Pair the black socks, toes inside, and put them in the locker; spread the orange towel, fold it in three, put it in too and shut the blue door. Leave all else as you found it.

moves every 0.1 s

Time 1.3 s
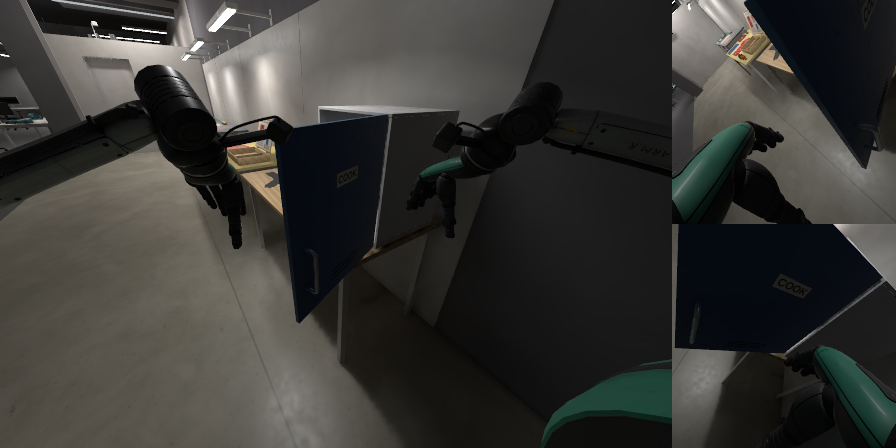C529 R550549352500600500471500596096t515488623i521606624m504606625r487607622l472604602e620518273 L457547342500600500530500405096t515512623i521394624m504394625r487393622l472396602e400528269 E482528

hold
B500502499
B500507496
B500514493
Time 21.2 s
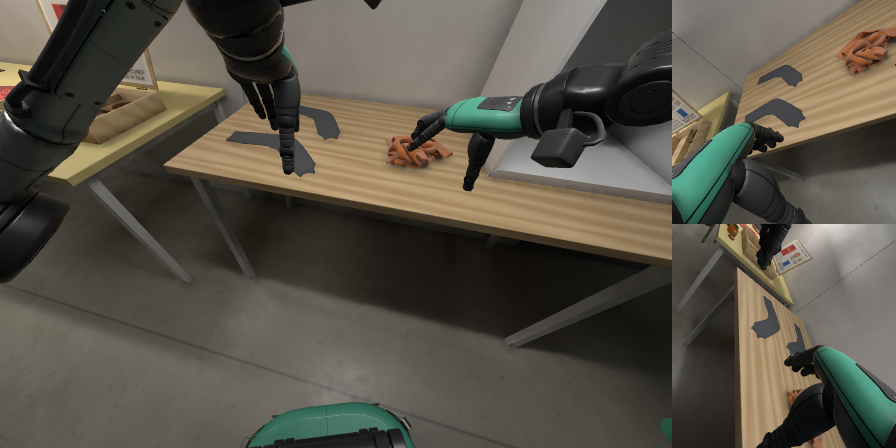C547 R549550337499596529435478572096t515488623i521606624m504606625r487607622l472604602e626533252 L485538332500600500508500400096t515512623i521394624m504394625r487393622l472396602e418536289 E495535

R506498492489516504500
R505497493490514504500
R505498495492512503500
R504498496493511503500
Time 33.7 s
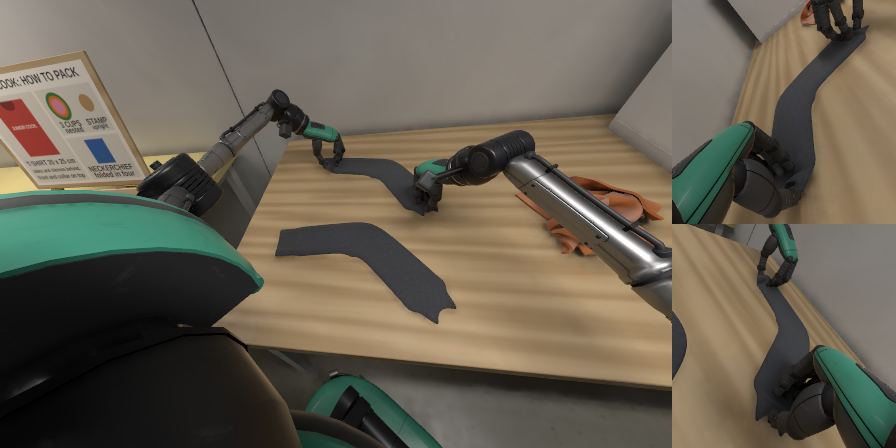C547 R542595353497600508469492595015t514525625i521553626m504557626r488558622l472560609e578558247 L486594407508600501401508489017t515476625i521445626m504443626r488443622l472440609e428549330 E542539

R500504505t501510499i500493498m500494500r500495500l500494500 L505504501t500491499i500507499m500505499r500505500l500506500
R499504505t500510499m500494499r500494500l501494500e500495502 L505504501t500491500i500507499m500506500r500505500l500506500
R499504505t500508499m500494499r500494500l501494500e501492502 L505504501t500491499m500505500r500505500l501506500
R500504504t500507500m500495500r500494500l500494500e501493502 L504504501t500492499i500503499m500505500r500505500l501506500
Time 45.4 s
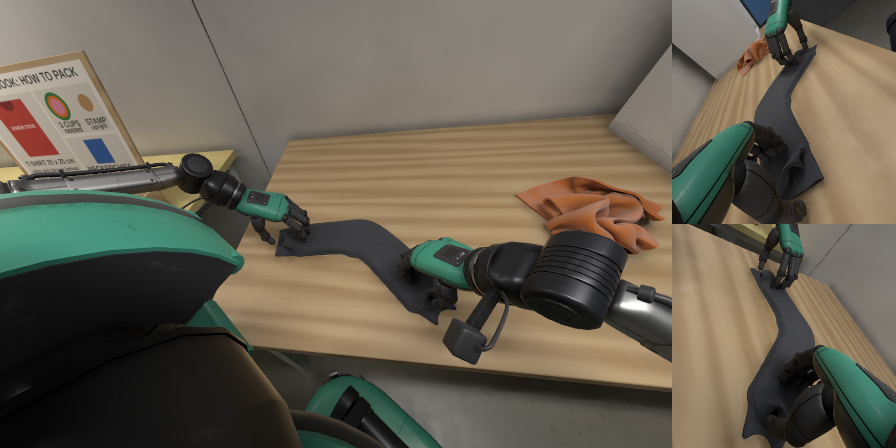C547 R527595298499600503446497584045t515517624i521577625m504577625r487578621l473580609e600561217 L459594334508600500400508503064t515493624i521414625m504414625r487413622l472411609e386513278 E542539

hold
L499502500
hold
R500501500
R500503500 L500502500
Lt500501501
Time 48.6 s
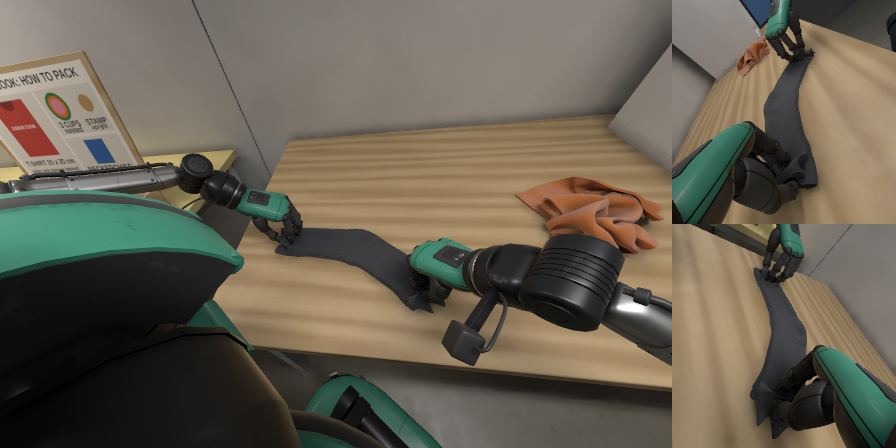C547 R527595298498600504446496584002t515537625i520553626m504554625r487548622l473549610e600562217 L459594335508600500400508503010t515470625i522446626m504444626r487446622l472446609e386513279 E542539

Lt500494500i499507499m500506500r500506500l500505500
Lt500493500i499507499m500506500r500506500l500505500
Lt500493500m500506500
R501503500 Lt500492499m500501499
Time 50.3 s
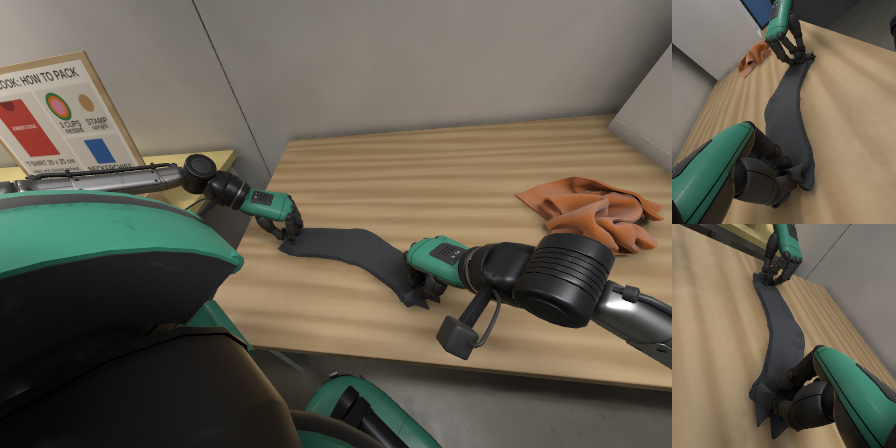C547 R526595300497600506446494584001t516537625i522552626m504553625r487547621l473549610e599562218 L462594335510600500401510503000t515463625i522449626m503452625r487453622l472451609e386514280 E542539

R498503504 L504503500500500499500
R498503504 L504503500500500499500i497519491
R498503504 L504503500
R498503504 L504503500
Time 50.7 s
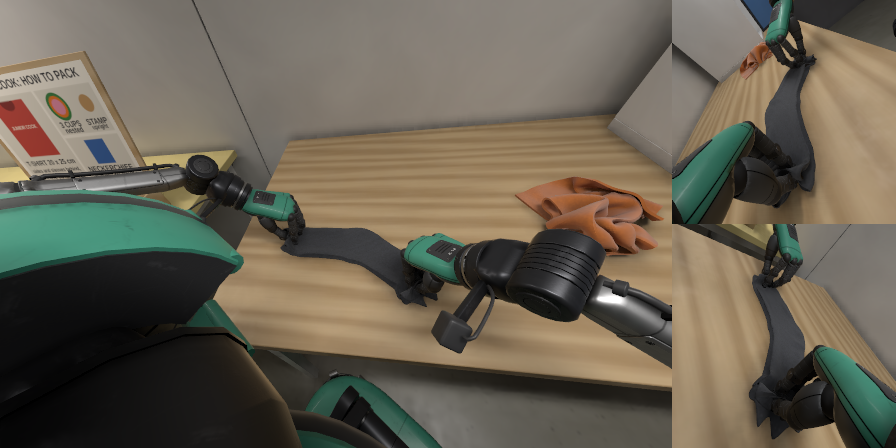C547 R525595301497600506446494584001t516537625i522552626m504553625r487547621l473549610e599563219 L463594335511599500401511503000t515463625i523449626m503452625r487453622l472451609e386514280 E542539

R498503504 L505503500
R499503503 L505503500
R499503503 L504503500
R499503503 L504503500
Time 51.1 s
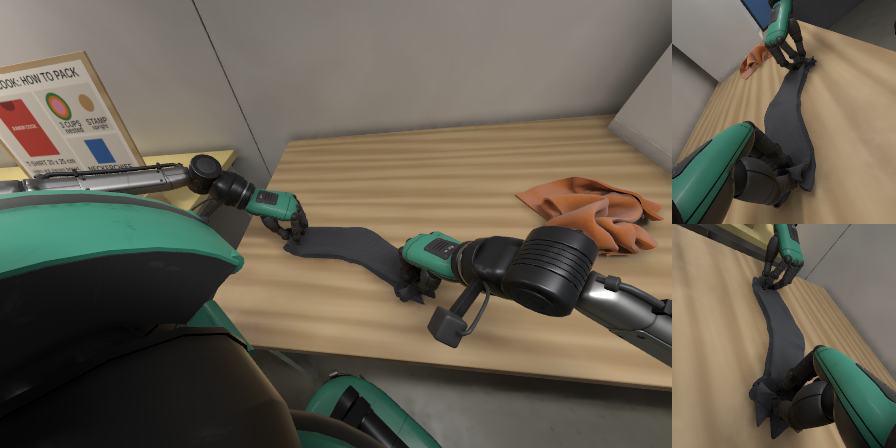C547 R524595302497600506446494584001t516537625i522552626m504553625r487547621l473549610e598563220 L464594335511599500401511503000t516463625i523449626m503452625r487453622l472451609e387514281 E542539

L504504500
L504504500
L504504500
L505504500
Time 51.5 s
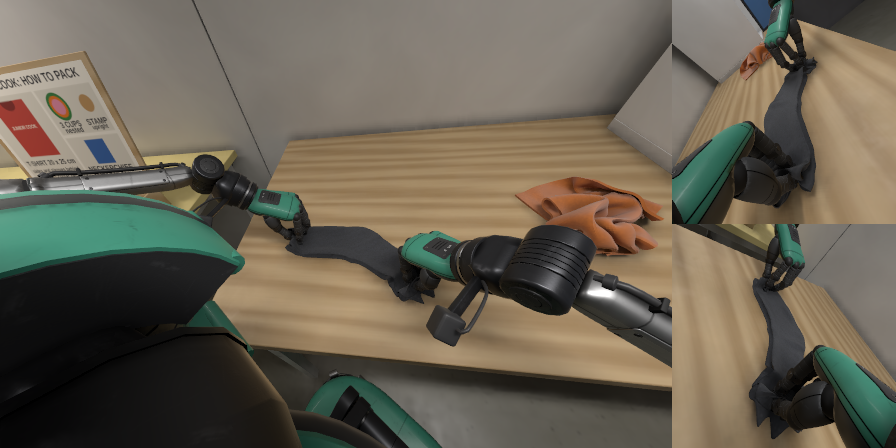C547 R524595302497600506446494584001t516537625i522552626m504553625r487547621l473549610e598563221 L466594335511599500401511503000t516463625i523449626m503452625r487453622l472451609e387514282 E542539

L505504500
hold
L502504500
R499499502 L502500500
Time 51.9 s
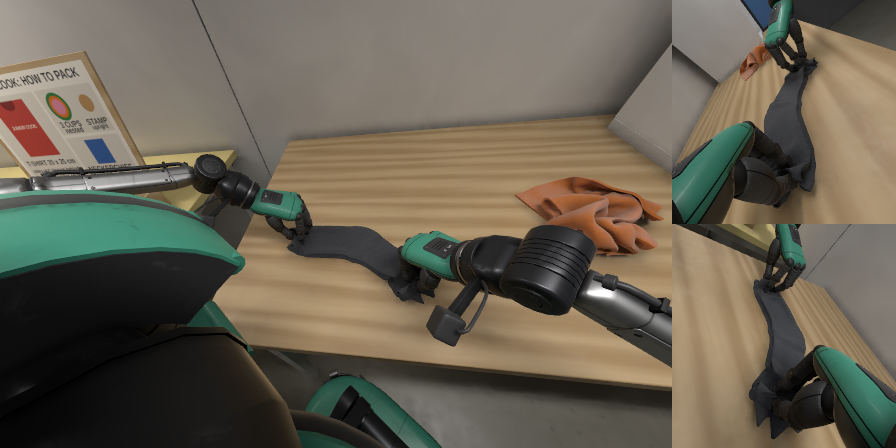C547 R524595302497600506446494584001t516537625i522552626m504553625r487547621l473549610e598563221 L467594335511599500401511503000t516463625i523449626m503453625r487453622l472451609e387514283 E542539

R498491504499500500500e500492508 L504491500500500501500
R497483505498500499500 L506484501500500502500
R497478504 L506479500500500502500
R497483503499500499500 L504483499500500502500
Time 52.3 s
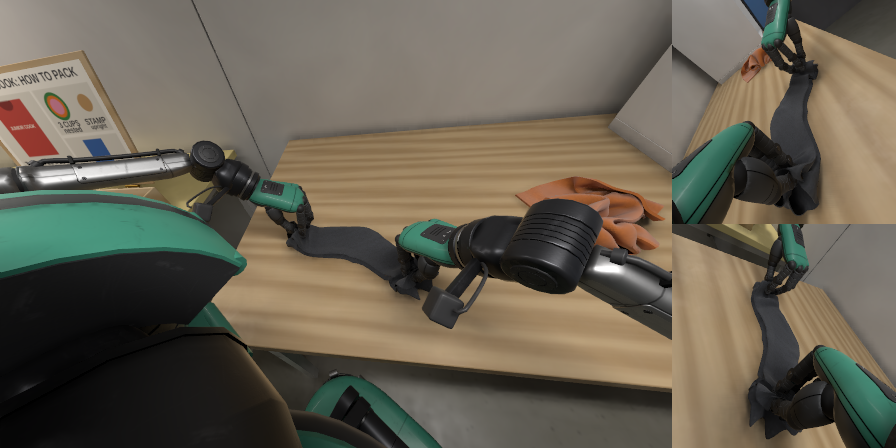C547 R523590304498600504446496584001t516537625i522552626m504553626r487547621l473549610e598559224 L469589334508600500400508503000t516462625i523449626m503453625r487453622l472451609e387513282 E542539

R498491501 L502491499
hold
hold
hold
hold
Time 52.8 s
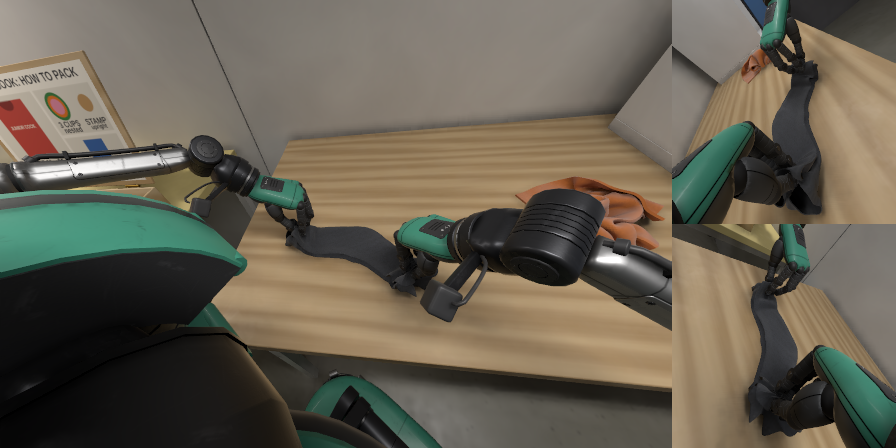C547 R523587304498600503446496584001t516537625i522552626m504553626r487547621l473549610e598558226 L469587334507600500400507503000t516462625i523449626m503453625r487453622l472451609e387512282 E542539

R490486511500496500500
R479473522500492500500
R470474530500490500500
R468487532499490500500
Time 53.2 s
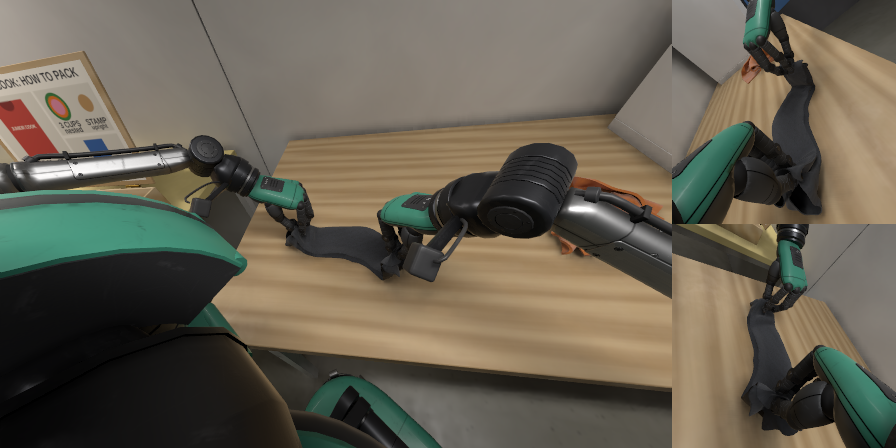C547 R517581310498600503441496580001t516537625i522552626m504553626r487547621l473549610e592554236 L469587334507600500400507503000t516462625i523449626m503453625r487453622l472451609e387512282 E542539

R469502533500490500500
R471514531501490500500
R475524527501492500500
R480526522501494501500e479501514
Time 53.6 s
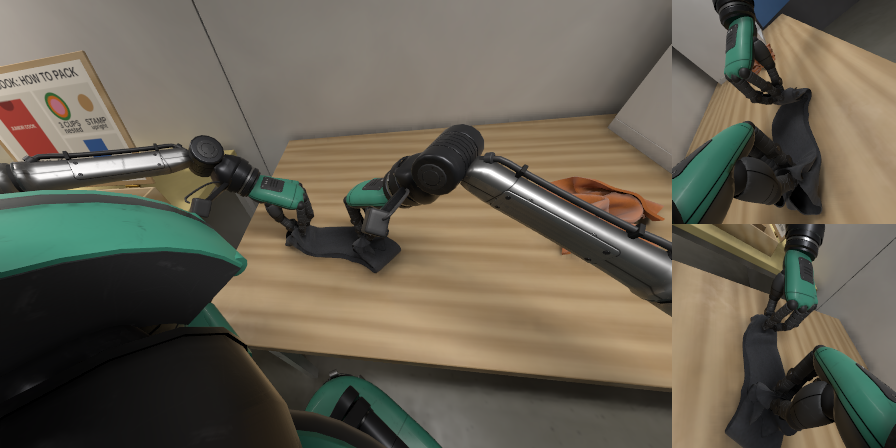C547 R505583323498600502429498571001t516537625i522552626m504553626r487547621l473549610e579554248 L469587334507600500400507503000t516462625i523449626m503453625r487453622l472451609e387512282 E542539

R488518513e490498508
Le501497501
hold
hold
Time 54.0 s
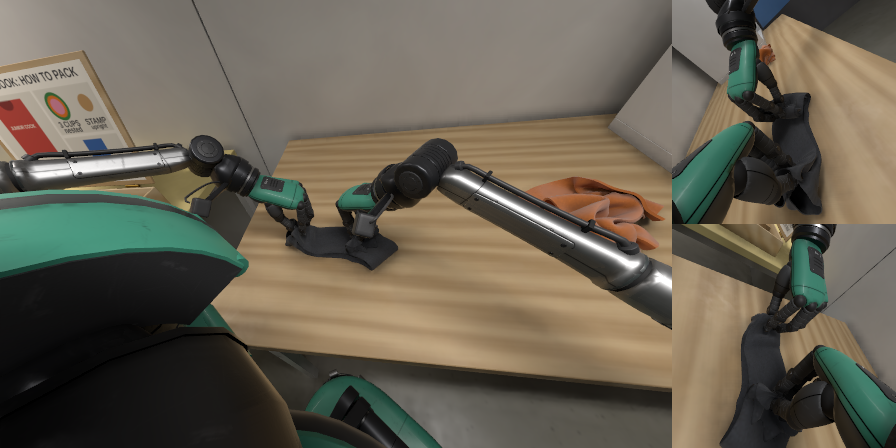C547 R501588328497600502427497568001t516537625i522552626m504553626r487547621l473549610e577553250 L469587334508600500400508503000t516462625i523449626m503453625r487453622l472451609e388511282 E542539

hold
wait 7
Rt502527489i497485494m500494497r500503501l499503500
Rt500508496i499502499m500508499r499512502l497514502e501495501
R500499500t499485500i500519501m500521501r499529502l498527501
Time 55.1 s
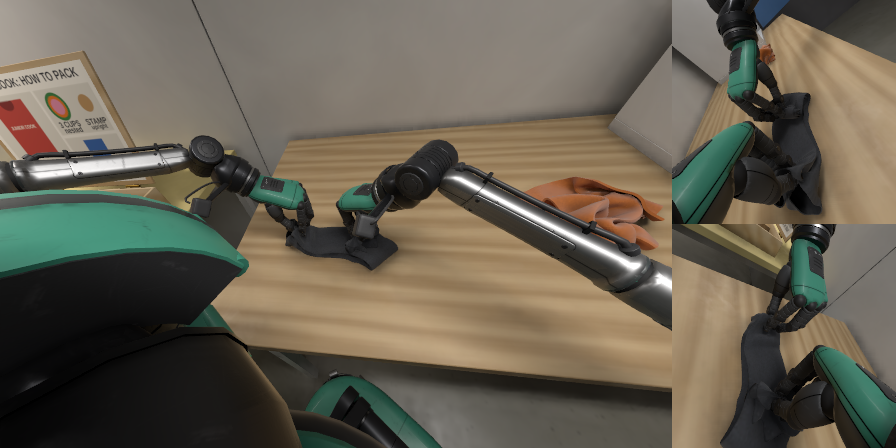C547 R501589328497600503427496568002t515537625i519553626m504554625r487551622l472553610e577553250 L469587334507600500400507503000t516462625i523449626m503453625r487453622l472451609e388511282 E542539

Rt500476500i502527500m500525501r500527501l500528500
Rt500473500i501527497m500518500r501517499l502519498
Rt500485500i500515498m500510499r502508498l501510498
Rt500496499r501505498l501504499
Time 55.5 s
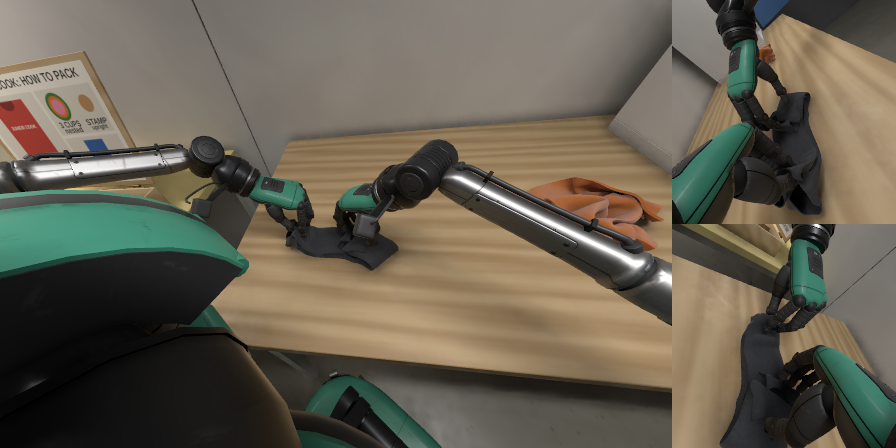C547 R501589328497600503427496568051t515513624i521580625m504578625r487577622l472580610e577552250 L469587334507600500400507503000t516462625i523449626m503453625r487453622l472451609e388511282 E542539

hold
Rt500501500l501501500
Rr500501500
hold
R500499499e502493502
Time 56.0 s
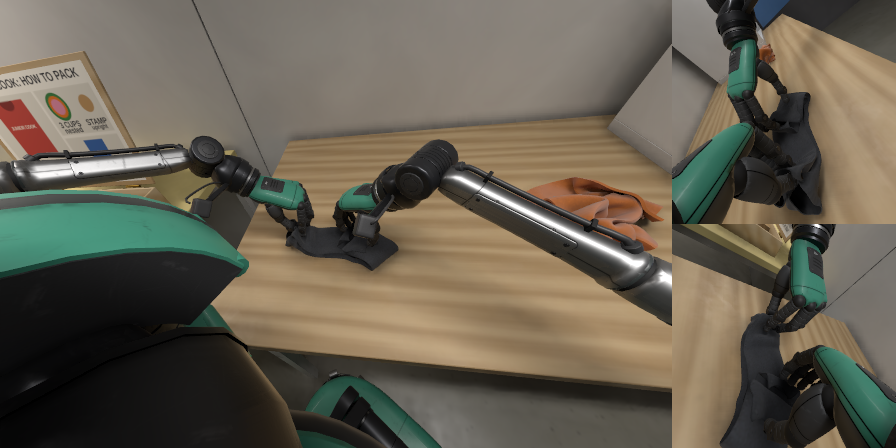C547 R501589328497600503427496568052t515513624i521581625m504581625r488581621l472583609e577552250 L469587334507600500400507503000t516462625i523449626m503453625r487453622l472451609e388511282 E542539

R498499502e501488505
R494500507e497484508 L500499500
R490501510e491484511
R489501511e489483511
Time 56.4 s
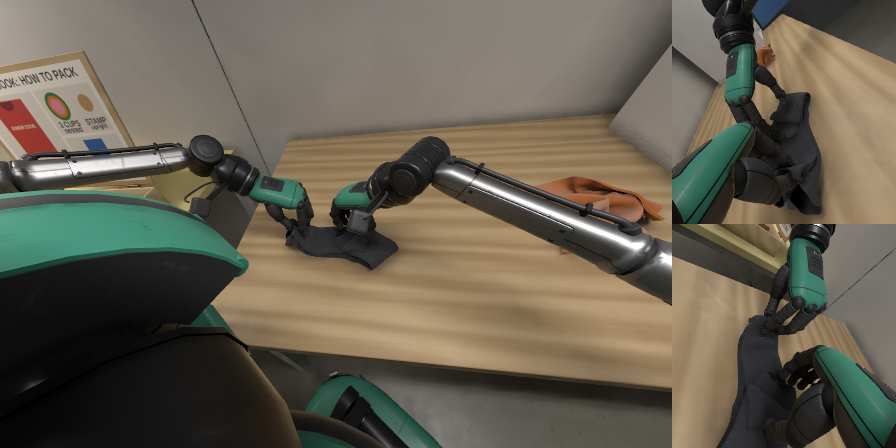C547 R500588330497600503427496568052t515513624i521581625m504581625r488581621l472583609e576546253 L469586334507600500400507503000t516462625i523449626m503453625r487453622l472451609e387511282 E542539

R489501511500500500500e488487510
R489501511
R490498510
R491490509
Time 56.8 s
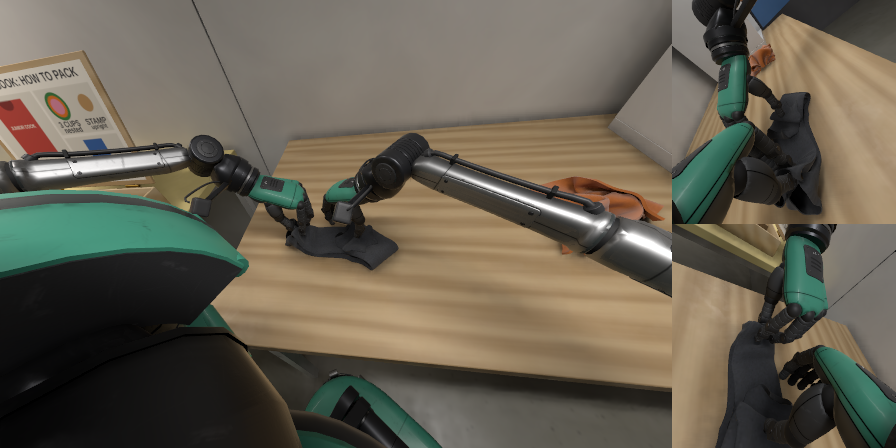C547 R495589335498600502427497568052t515513624i521581625m504581625r488581621l472583609e571543256 L469587334507600500400507503000t516462625i523449626m503453625r487453622l472451609e388511282 E542539

R496481504
R501473498e504479501
R510471489500502500500e517473496
R519473479500504500500e528476488
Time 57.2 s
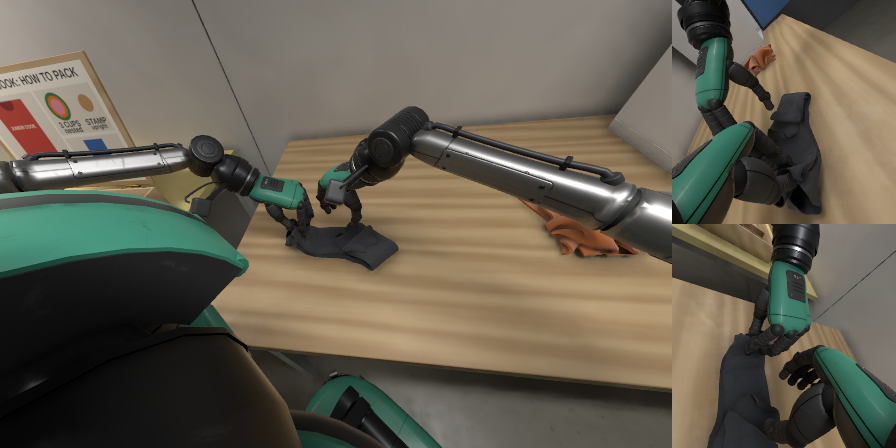C547 R495579335498600503428497569052t515513624i521581625m504581625r488581621l472583609e573535257 L469587334508600500400508503000t516462625i523449626m503453625r487453622l472451609e388511282 E542539

R527479470500506500500e537485480
R532482464500507500500e540488474
R534487461499507500500e540492469 L507492498500502500500
R535487460499507500500e538495466 L518477496500504500500
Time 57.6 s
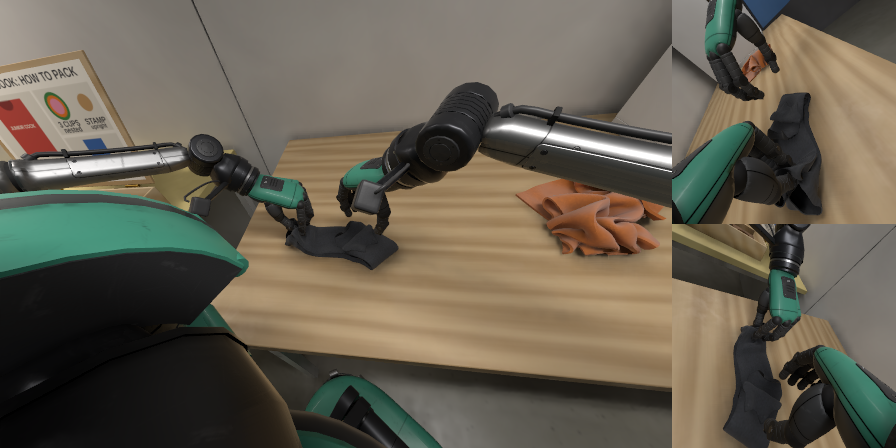C547 R507572321498600504434496575052t515513624i521581625m504581625r488581621l472583609e588530246 L470585334508600500400508504000t516462625i523449626m503453625r487453622l472451609e388511282 E542539

R535487460499507500500e535500464 L530469494500505500500
R536488460499507500500 L536471493500506500500
R536488461499506499500 L541478492500506500500
R535488461499506499500 L543487492500507500500
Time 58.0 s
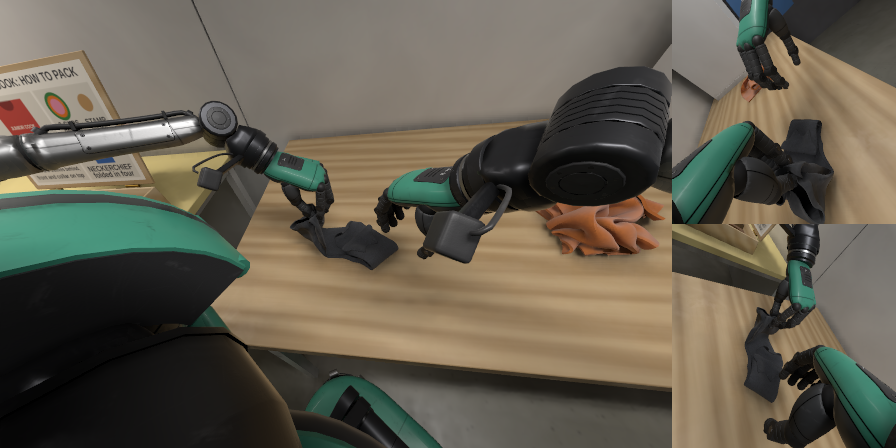C547 R519567306498600504441495581052t515513624i521581625m504581625r488581621l472583609e602529230 L481575331507600499401507511000t516462625i523449626m503453625r487453622l472451609e390512290 E542539

R527490469499505500500 L544498492500507500500
R514495483 L544507493500507499500
L542515493500506499500
R500501500499500499500 L538521494500506499500
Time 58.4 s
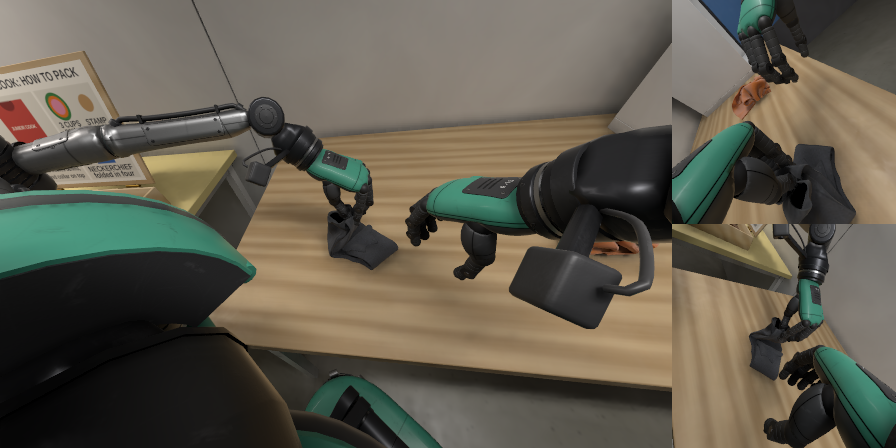C547 R528564296498600504446496584052t515513624i521581625m504581625r488581621l472583609e607529221 L502576328507600498403507521000t516462625i523448626m503453625r487453622l472451609e398520308 E542539

L533523494500505500500
L529522494500504500500
L521516495501503499500
L510508497
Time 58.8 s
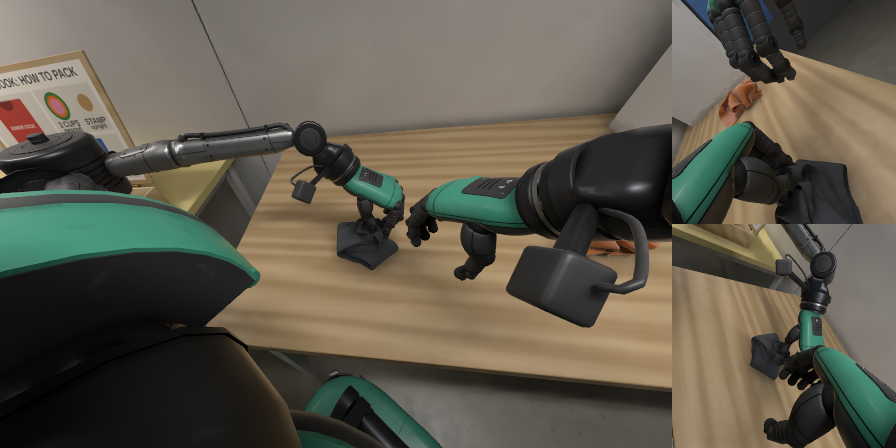C547 R528564296499600503446497584052t515513624i521581625m504581625r488581621l472583609e607529221 L514585325507600497404507527000t516462625i523448626m503453625r487453622l472451609e407530319 E542539

L502502499
L500500499500500500500
hold
L500499500
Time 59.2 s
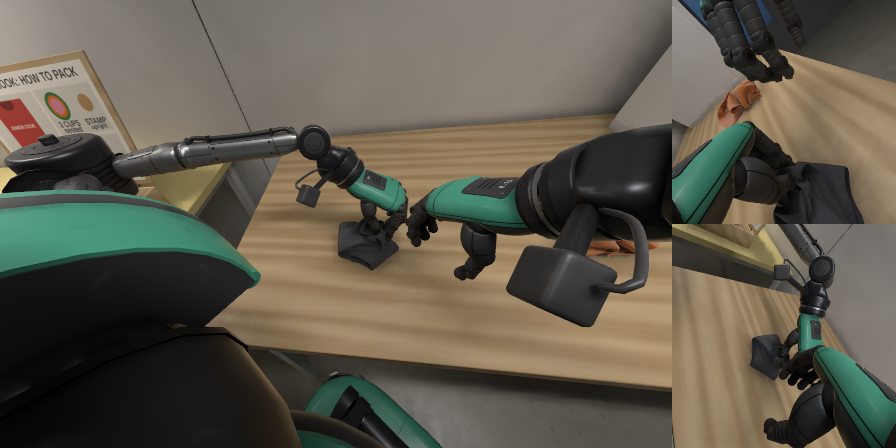C547 R528564296499600503446497584052t515513624i521581625m504581625r488581621l472583609e607529221 L515586325507600498404508528000t516462625i523448626m503453625r487453622l472451609e407530319 E542539

hold
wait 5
Lt502474488i496516493m501503497r500497500l499497501
L500499500t500494496i498498499m500489501r499486502l497487502
Lt498517500i499480501m500473502r499476501l498475501
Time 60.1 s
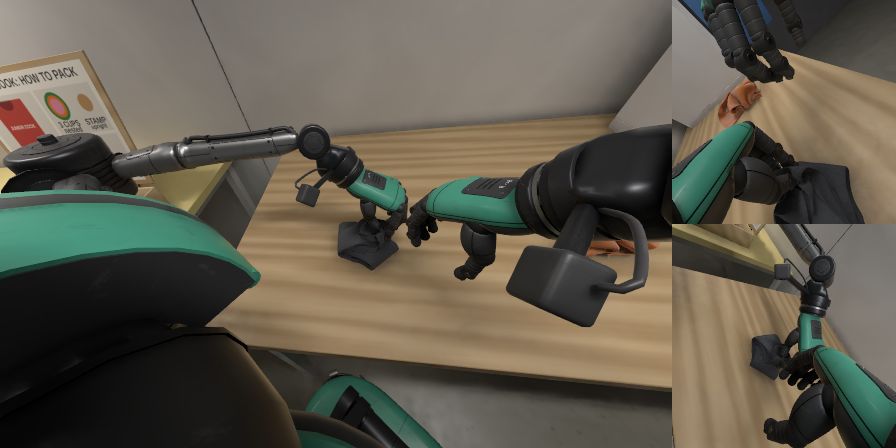C547 R528564296499600503446497584052t515513624i521581625m504581625r488581621l472583609e607529221 L514585325507600498404508528000t517462625i526449626m503452624r487451622l472450610e407530319 E542539

L501498500t498527500i495472500m501473501r498467501l500474500
L506500499t499529501i497477499r501478499
L512502497t500515500i498486499m501488499r501489498l501490499
L515504497t500504500i499495499l502493499
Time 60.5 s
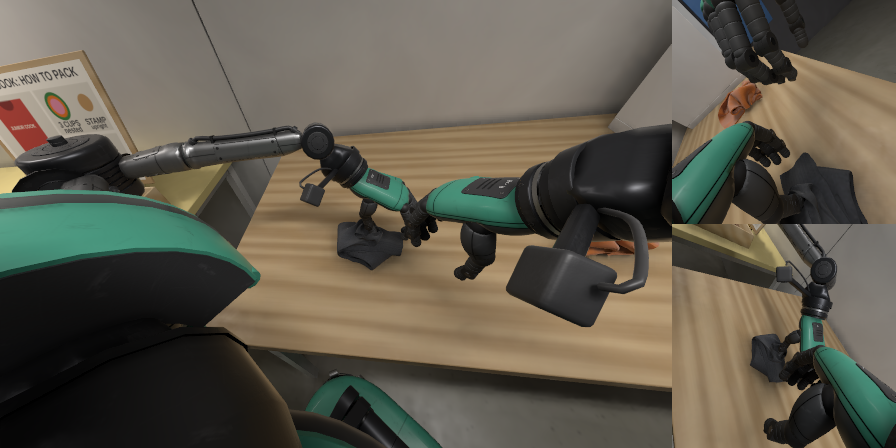C547 R528564296499600503446497584052t515513624i521581625m504581625r488581621l472583609e607529221 L517585325507600498404508528050t515488624i521422626m504423626r487419622l471422610e409532321 E542539

L516503497m500496500
L515503497
L515501497
L513495497
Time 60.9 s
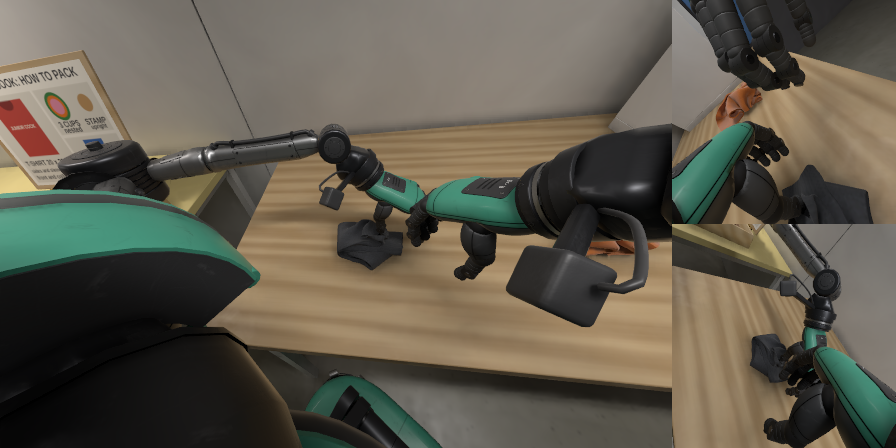C547 R528564296499600503446497584052t515513624i521581625m504581625r488581621l472583609e607529221 L522587324507600498404508528053t515487625i521420625m504419626r487419621l472417610e414537324 E542539

L510487498
L502478499
L491471501500499500500
L476472504500497500500
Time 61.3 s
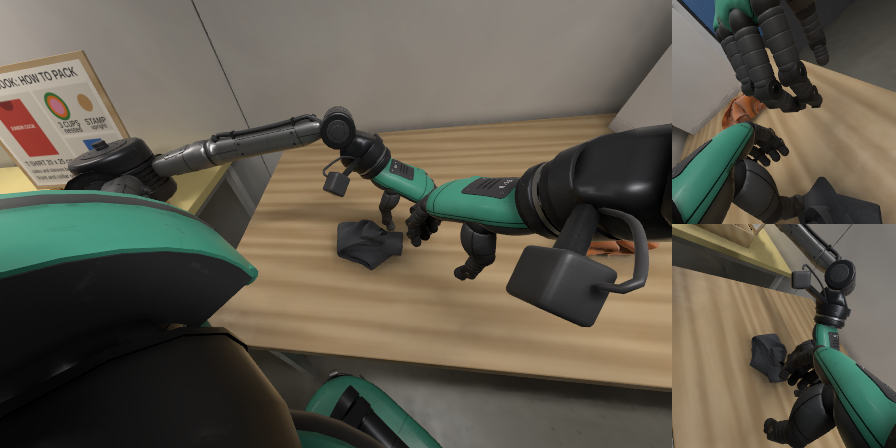C547 R528564296499600503446497584052t515513624i521581625m504581625r488581621l472583609e607529221 L524579323507600498404508527052t515487625i521420625m504419626r487419621l472417610e415536325 E542539

L463477506500496500500
L454484508500495500500
L448488508500494500500
L446490508500494500500e466465449
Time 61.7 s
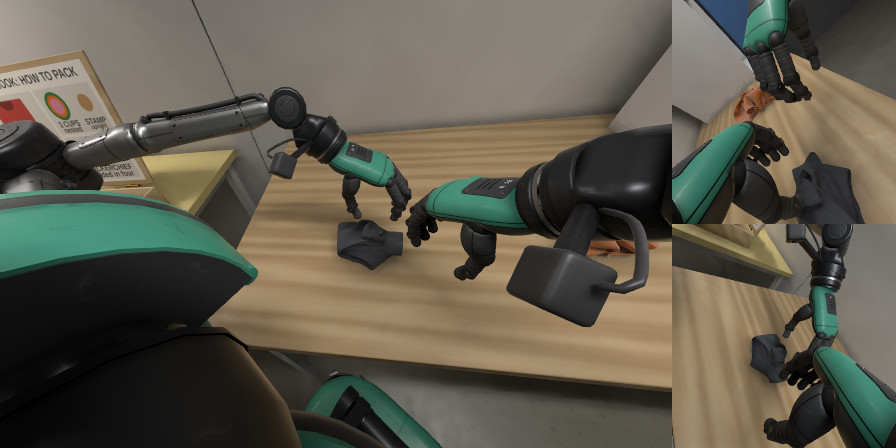C547 R528564296499600503446497584052t515513624i521581625m504581625r488581621l472583609e607529221 L509572326508600499403508522052t515487625i521420625m504419626r487419621l472417610e400521311 E542539

L446490508499494500500
L446490509499494500500
L445490509499495501500
L446490509500495501500
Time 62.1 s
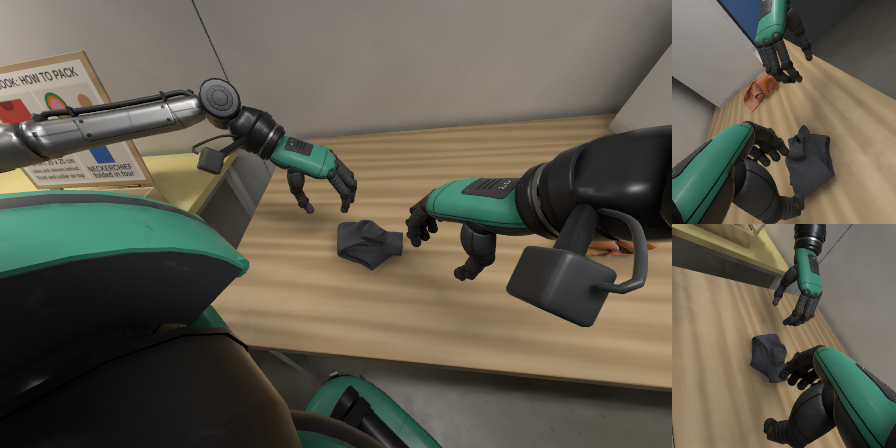C547 R528564296499600503446497584052t515513624i521581625m504581625r488581621l472583609e607529221 L487568330508600499401508513052t515487625i521420625m504419626r487419621l472417610e389512289 E542539

L446490508500495501500
L445491509499494501500
L449491508499495500500
L467494505499497500500
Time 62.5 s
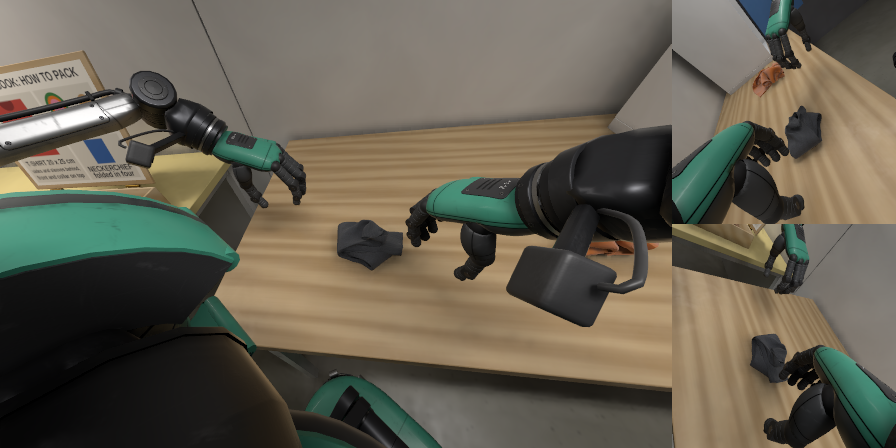C547 R528564296499600503446497584052t515513624i521581625m504581625r488581621l472583609e607529221 L463563334508600500400508504052t515487625i521420625m504419626r487419621l472417610e386511272 E542539

L487498502
hold
L500501501500500501500
R500498500 L500499500
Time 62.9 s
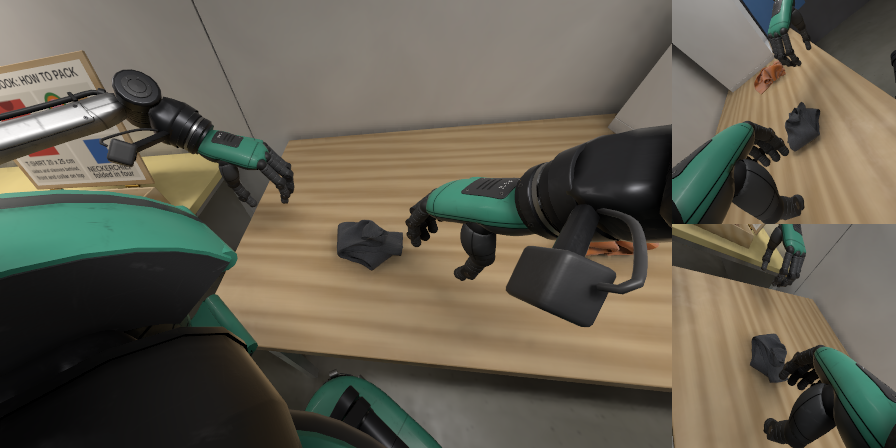C547 R528564296499600503446497584052t515513624i521581625m504581625r488581621l472583609e607529221 L460563334508600500400508503052t515487625i521420625m504419626r487419621l472417610e385511270 E542539

R499492500e497507501 L499493500e497502501
R499483499e493512501 L499484499e494498502
R499477499e489511500 L499477499501500500500e492491503
R500476499e487507498 L500477499e493484504
